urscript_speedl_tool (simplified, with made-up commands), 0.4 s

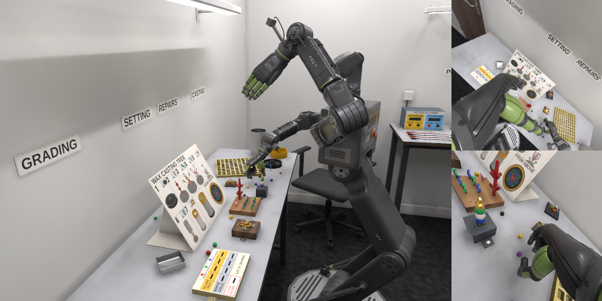R 130 665 1499, 4 99 -17, -97 0 -24, 18, tips 17 23 106, 17 70 107, 7 43 75, -10 40 66, -21 39 60. L 107 139 1146, -17 62 77, 76 -42 50, 96, tips 15 12 123, 21 -106 124, 4 -106 125, -13 -107 122, -28 -104 102. Base. Camera 697, -1 32 95, 100 3 0

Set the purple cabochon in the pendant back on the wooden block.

right: speedl(in_tool([-0.009, -0.001, 0.016, -0.05, 0.00, 0.23]), a=5)
right: rq_move(206)
right: set_thumb([0.000, 0.000, 0.000])
right: set_index([0.000, 0.000, 0.000])
right: set_middle([0.000, 0.000, 0.000])
right: set_ring([0.000, 0.000, 0.000])
right: set_little([0.000, 0.000, 0.000])
left: speedl(in_tool([0.000, 0.000, 0.000, 0.00, 0.00, 0.00]), a=5)
left: rq_move(0)
left: set_thumb([0.000, 0.000, 0.000])
left: set_index([0.000, 0.000, 0.000])
left: set_middle([0.000, 0.000, 0.000])
left: set_ring([0.000, 0.000, 0.000])
left: set_little([0.000, 0.000, 0.000])
set_base([0.000, 0.000, 0.000])
